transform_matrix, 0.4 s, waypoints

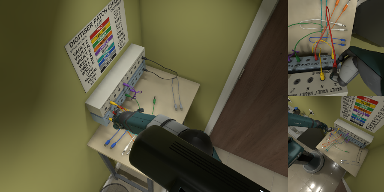R 285 606 1086, 57 76 -31, -44 -3 -90, 3, tips 17 33 107, 18 57 109, 7 45 63. Base. Camera -107 192 2004, 49 29 -82, 46 -89 -4
matrix: 0.692 -0.443 0.570 0.285 -0.646 -0.029 0.763 0.606 -0.321 -0.896 -0.306 1.086; gripper: 0.003; thumb: 0.017 0.033 0.107; index: 0.018 0.057 0.109; middle: 0.007 0.045 0.063
base: 0.000 0.000 0.000

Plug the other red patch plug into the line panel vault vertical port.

matrix: 0.667 -0.466 0.581 0.286 -0.668 -0.028 0.744 0.616 -0.330 -0.884 -0.330 1.086; gripper: 0.000; thumb: 0.018 0.051 0.096; index: 0.022 0.039 0.097
